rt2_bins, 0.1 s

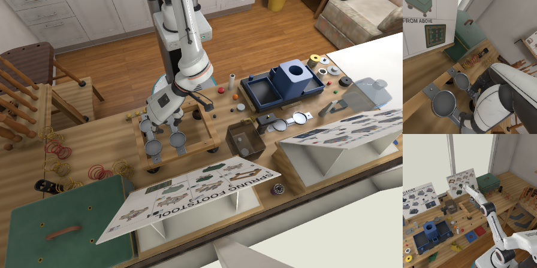R 753 -253 156, -13 -2 -99, 14 -99 0, 26, tips 22 33 176, 22 100 178, 8 62 105, -14 57 94, -30 56 85. Base. Camera 1149 -249 798, -44 15 -89, 36 93 -2

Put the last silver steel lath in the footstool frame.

0 131 146 131 128 127 137 206 128 128 128 128 128 128 128 128 128 128 128 128 128 128 128 128 128 128
